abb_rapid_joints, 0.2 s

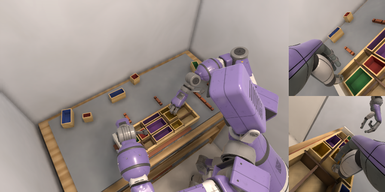R joints 129 75 -115 128 114 -31 -43, 396 -137 101, 8 22 -97, 25 94 24, 0, tips 17 44 121, 21 60 125, 4 56 122, -10 40 66. L joints 130 51 -96 98 95 -54 3, 569 140 185, 0 0 -100, -71 71 0, 20, tips 14 -29 124, 21 -66 126, 4 -62 126, -10 -40 66. Torso joints 392. Base. Camera 299 485 1104, 26 -52 -81, -90 -44 0
T_ROB_R: MoveAbsJ [129.1,75.3,-115.4,128.0,114.1,-31.1,-43.3], vmax, fine, tool0;
T_ROB_R: g_MoveTo 0.0;
T_ROB_R: Set_thumb [17.3,44.5,121.4];
T_ROB_R: Set_index [21.4,59.5,124.6];
T_ROB_R: Set_middle [3.8,55.6,122.3];
T_ROB_R: Set_ring [-10.1,40.3,66.3];
T_ROB_L: MoveAbsJ [129.9,50.6,-96.4,98.2,95.2,-54.2,3.0], vmax, fine, tool0;
T_ROB_L: g_MoveTo 19.7;
T_ROB_L: Set_thumb [14.2,-29.5,124.2];
T_ROB_L: Set_index [21.2,-66.0,125.5];
T_ROB_L: Set_middle [4.1,-62.4,125.6];
T_ROB_L: Set_ring [-10.0,-40.2,65.7];
Set_torso [392.3];
Set_base [0.0,0.0,0.0];

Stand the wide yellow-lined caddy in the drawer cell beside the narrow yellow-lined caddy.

T_ROB_R: MoveAbsJ [128.5,74.9,-115.9,128.1,112.5,-30.2,-42.6], vmax, fine, tool0;
T_ROB_R: Set_thumb [19.4,58.7,114.6];
T_ROB_R: Set_index [20.9,50.9,121.6];
T_ROB_R: Set_middle [3.9,49.5,118.9];
T_ROB_R: Set_ring [-10.1,40.3,66.4];
T_ROB_L: g_MoveTo 19.3;
T_ROB_L: Set_thumb [14.3,-29.2,124.2];
Set_base [0.0,0.1,0.0];
